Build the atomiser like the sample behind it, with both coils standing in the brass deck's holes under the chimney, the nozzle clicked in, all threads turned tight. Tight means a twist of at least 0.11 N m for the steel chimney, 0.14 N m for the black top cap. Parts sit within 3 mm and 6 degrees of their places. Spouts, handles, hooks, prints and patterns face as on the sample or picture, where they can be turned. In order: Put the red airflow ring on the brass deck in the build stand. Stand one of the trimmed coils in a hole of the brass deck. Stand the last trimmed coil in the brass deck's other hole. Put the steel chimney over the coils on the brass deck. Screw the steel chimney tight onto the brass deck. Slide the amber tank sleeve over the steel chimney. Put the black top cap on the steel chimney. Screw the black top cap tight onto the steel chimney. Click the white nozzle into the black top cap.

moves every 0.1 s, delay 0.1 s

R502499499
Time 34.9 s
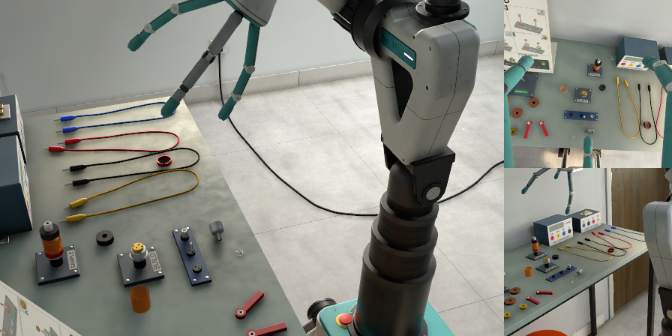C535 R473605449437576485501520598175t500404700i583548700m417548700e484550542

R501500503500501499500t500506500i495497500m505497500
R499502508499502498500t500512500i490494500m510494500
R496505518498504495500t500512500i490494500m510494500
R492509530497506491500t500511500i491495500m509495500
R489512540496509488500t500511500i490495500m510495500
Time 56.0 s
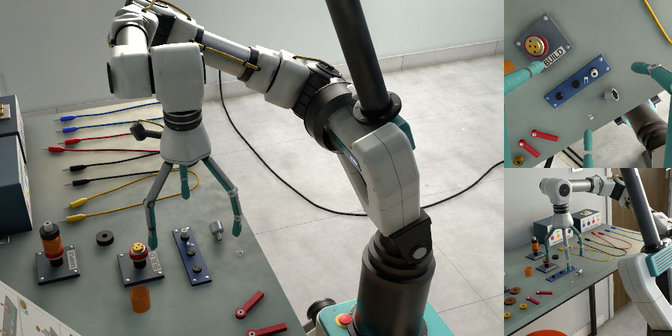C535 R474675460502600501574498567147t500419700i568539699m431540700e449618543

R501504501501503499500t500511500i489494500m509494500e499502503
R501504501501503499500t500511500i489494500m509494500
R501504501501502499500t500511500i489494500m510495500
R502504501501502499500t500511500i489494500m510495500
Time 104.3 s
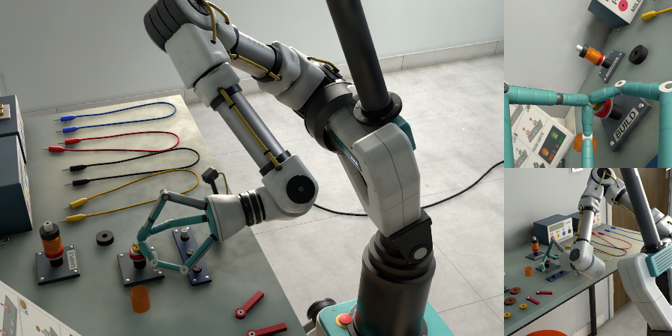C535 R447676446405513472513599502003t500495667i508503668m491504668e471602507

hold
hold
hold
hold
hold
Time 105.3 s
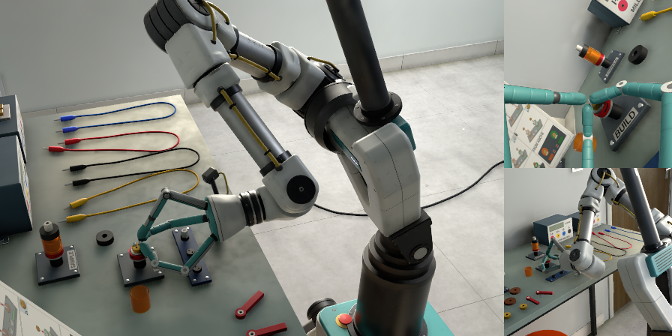C535 R448676446405513472513599502011t500488667i510506667m490506667e471602507

Ri504502500
hold
hold
R501495500
R501490500500500499500
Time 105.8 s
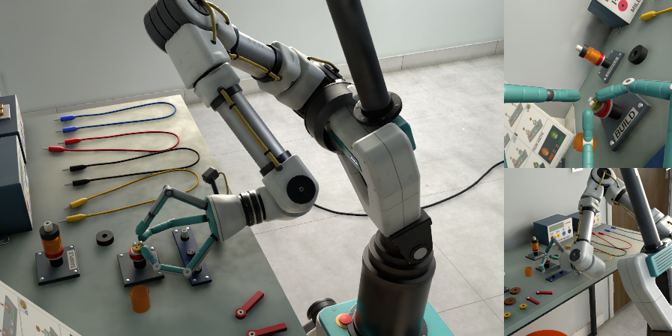C535 R448676446405513472513599502023t500482667i515509667m485509667e471602507

R502489499501500491500
R502490499502501481500t500497500i503502500m498502500
R501493499502502472500t500493500i506504500m494504500e477497557
R501495498502502466500e475504560
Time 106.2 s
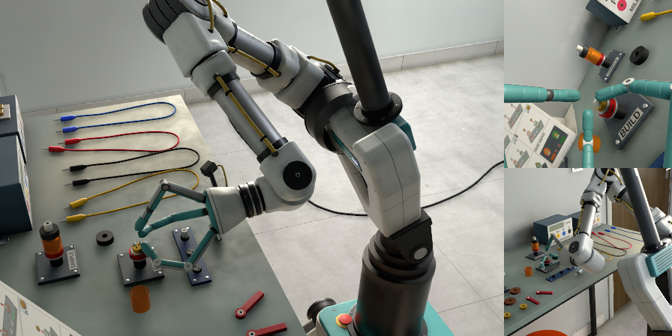C535 R448674446406521472521598503024t500481668i516509667m484509667e469600514

R501496497503503464500
R501497497503503464500
R500498497504504464500
R499499497504505464500
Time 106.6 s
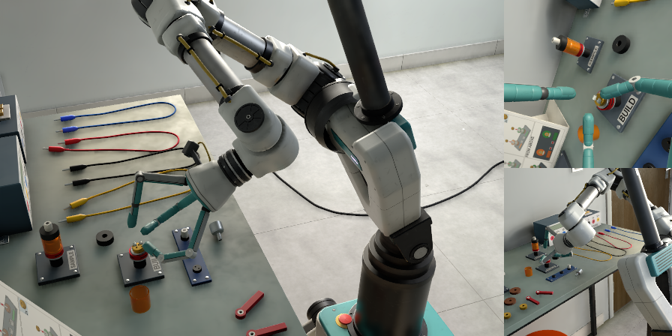C535 R449675446421558477558581504037t500475668i521513667m479513667e461602532

R498499496505506464500
R497500496505506464500
R497501496506506464500
R497502497507507465500
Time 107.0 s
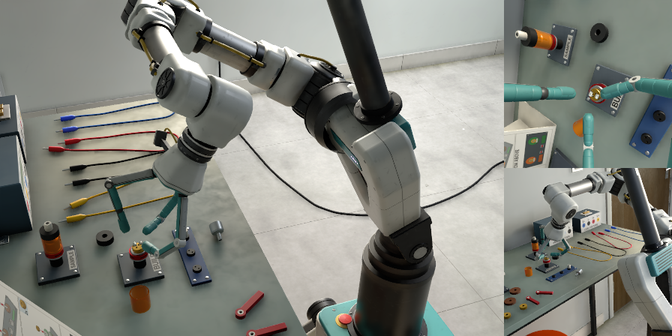C535 R450677445452586486587549503037t500475668i521513667m479513667e454611538

R498502496507507467500
R498503496507507470500
R499505497506505479500
R500508499504503488500
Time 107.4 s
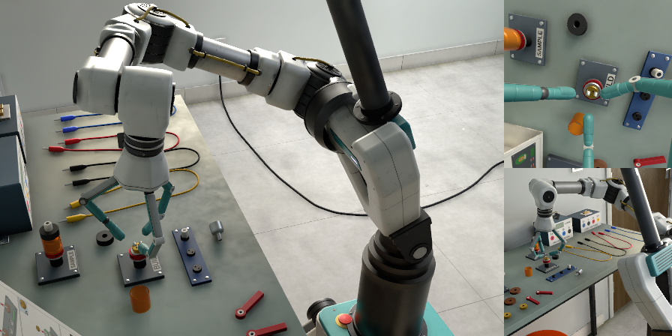C535 R451679445484599495599515499037t500475668i521513667m479513667e449621535

R501509499502501495500
R501508500
hold
hold
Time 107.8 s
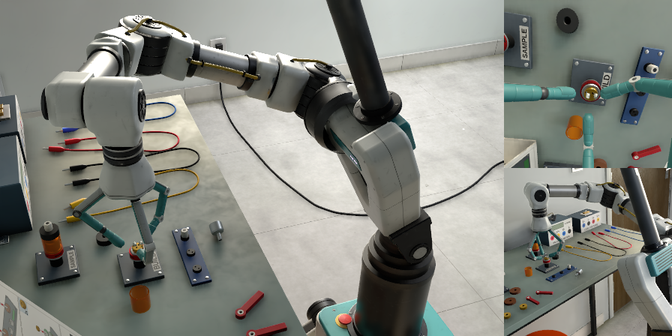C535 R452682445500600500600500496037t500475668i521513667m479513667e448625532

hold
hold
Rt500505500i496497500m504497500
Rt500501500i499499500m501499500
Rt500501500i499499500m501499500
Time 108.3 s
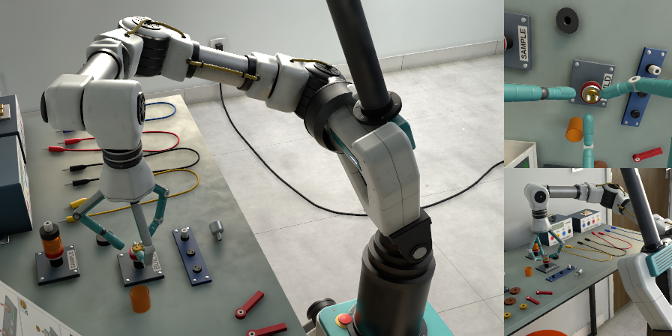C535 R451683445500600500600500496035t500476668i520512667m479512667e448626532

Rt500501500i499499500m501499500
hold
Rt500501500i499500500m501500500
Rt500501500i499500500m501500500
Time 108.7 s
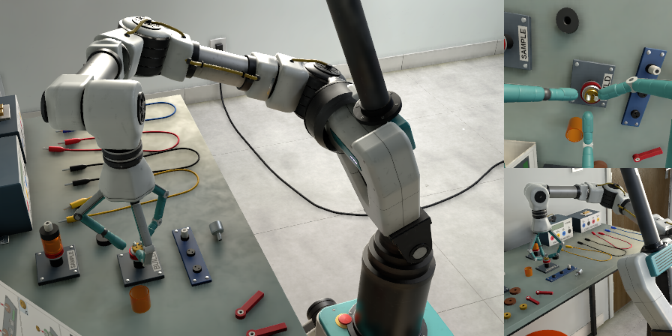C535 R451683445500600500600500496030t500479667i518510667m482510667e448625532

hold
hold
hold
hold
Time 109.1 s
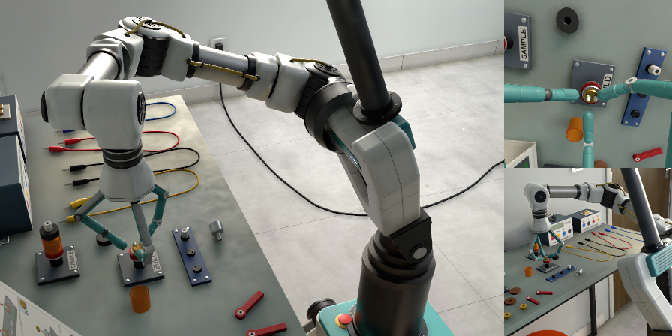C535 R451683445500600500600500496028t500480667i517510667m482510667e448625533

hold
hold
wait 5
Rt500498500i501501500m499500500
hold
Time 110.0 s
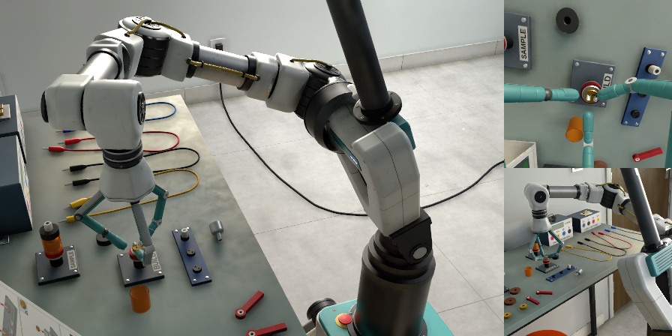C535 R451683445500600500600500496028t500480667i517510667m482510667e448625532

Rt500501500i499499500m501499500
hold
Rt500501500i500499500m501500500
Rt500501500i499499500m501500500
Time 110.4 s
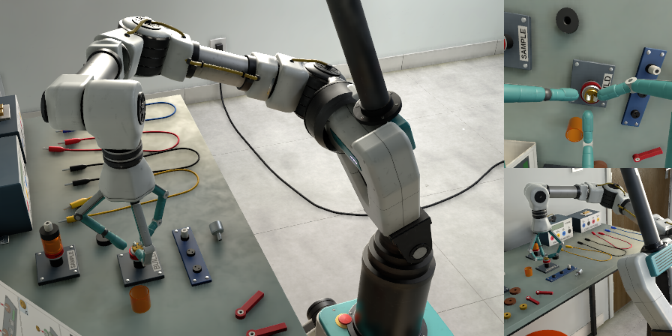C535 R451683445500600500600500496028t500479667i518510667m482510667e448625532

Ri500500501
Ri499500500
hold
hold
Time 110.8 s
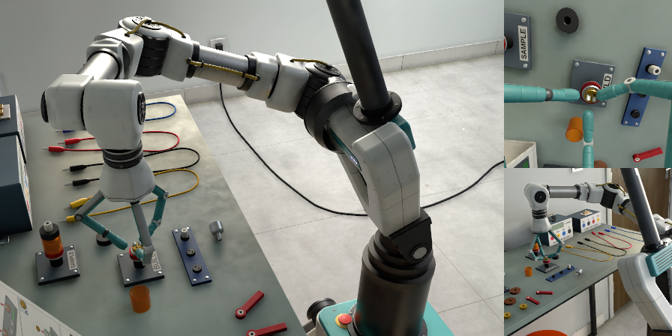C535 R451683445500600500600500496026t500481667i517510668m484510667e448625532

hold
hold
Rt500497500i503501500m497501500
hold
hold
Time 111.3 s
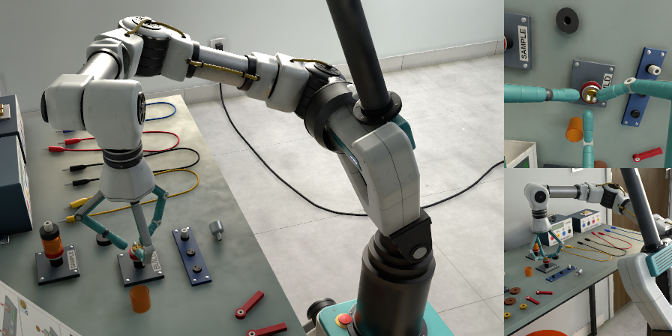C535 R451683445500600500600500496027t500480667i517510667m483510667e448625532

Ri501501500m499501500
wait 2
R502494500
R502487500
R502476499
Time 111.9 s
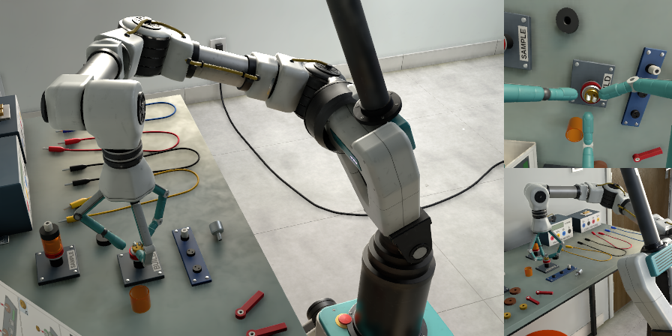C535 R452683445500600500600500496032t500478667i520511667m481511667e448625533

R501468499
R501469499e507484497
R502475500e505489498
R502486500e503493498
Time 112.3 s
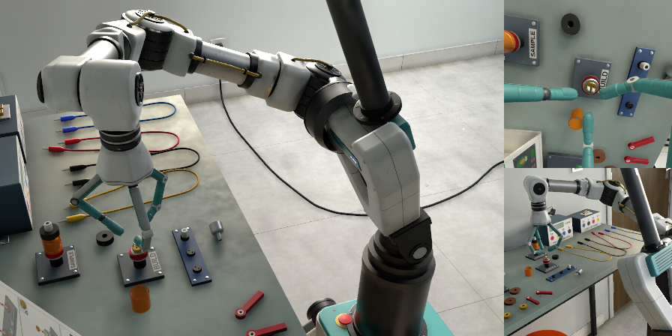C535 R452674445500600500600500496032t500478667i520511667m481511667e450621532

hold
hold
R501499499
hold
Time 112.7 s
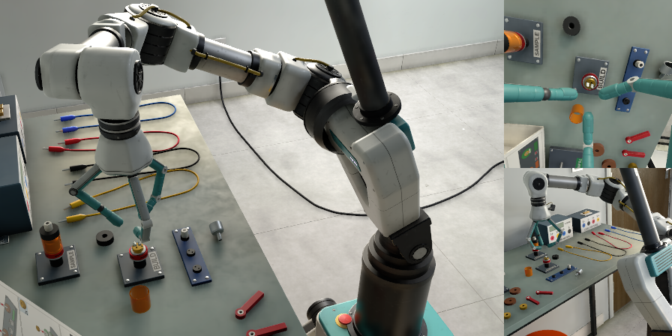C535 R452671445500600500600500496032t500478667i520511667m481511667e451619532

hold
Rt500497504i502501504m498501504
Rt500481518i515509518m485509518
Rt500454530i538522530m462522530
Rt500440525i547527526m453527526
Rt500452511i539522512m461522512
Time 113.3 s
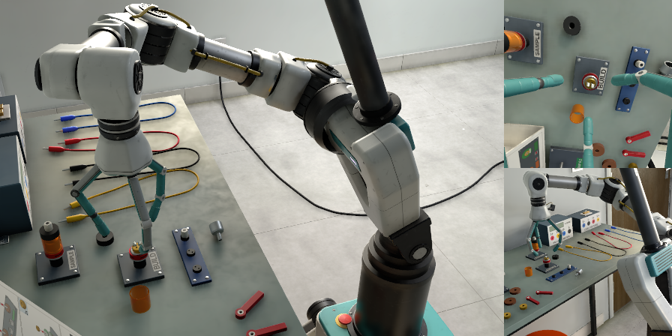C535 R452671445500600500600500496101t500441695i549528694m452528694e451619532

Ri526515501m474515501
Rt500491499
hold
hold
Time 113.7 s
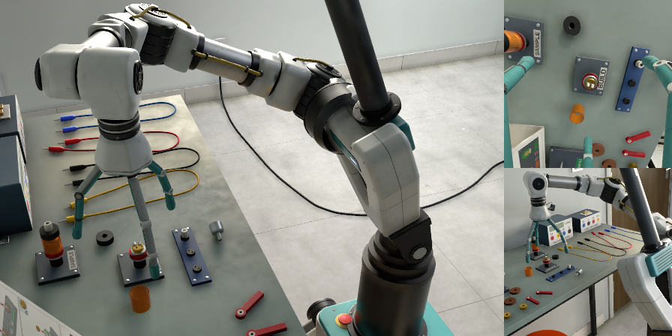C535 R452671445500600500600500496175t500405699i584548699m417548699e451619532

R503499500500498500500t500507500i494497500m507496500
R504499501500495500500t500512500i489494500m512493500
R506499502501492501500t500512500i489494500m511494500
R507499503501490501500t500512500i490494500m510494500
R509499503501488501500t500512500i489494500m511494500
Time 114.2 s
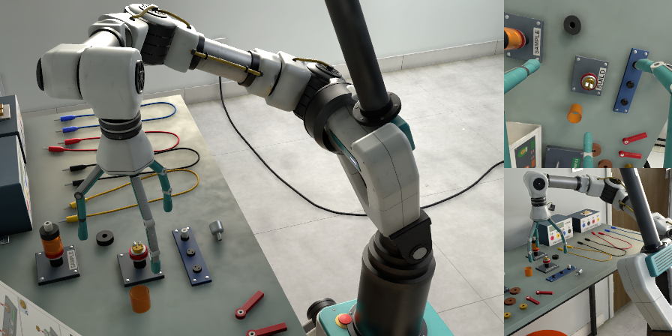C535 R452671445500600500600500500156t500416699i573542699m428542699e451619532

R509499504501487500500t500512500i489494500m511494500
R509499504501487500500t500512500i489494500m511494500
R509499504501487500500t500512500i489494500m511493500e501497504
R509499504501487500500t500512500i489494500m511493500e503492504
